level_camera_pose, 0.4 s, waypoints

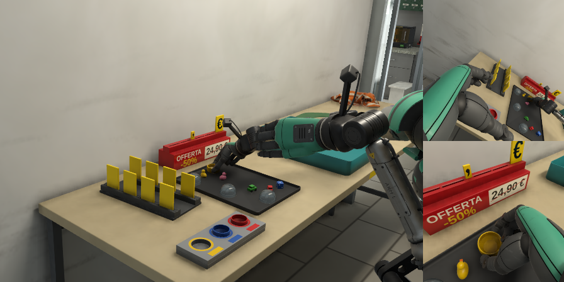R 44 602 1505, -60 80 4, 6 0 100, 29, tips 15 16 124, 15 76 126, 6 43 74, -10 40 66, -22 39 59. L 176 290 919, 7 43 90, 100 -5 -5, 96, tips 15 12 123, 21 -106 124, 4 -106 125, -13 -107 122, -28 -104 102. Base. Camera 1480, 2 32 95, 100 -5 0
R511651626440580504506500600029t500500500i500500500m500500500r500500500l500500500 L544572480507543590600495495096t500500500i500500500m500500500r500500500l500500500 B500500500

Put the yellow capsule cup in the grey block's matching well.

R511651626440580504506500600013t501507499i500493499m500500497r500500497l501501497
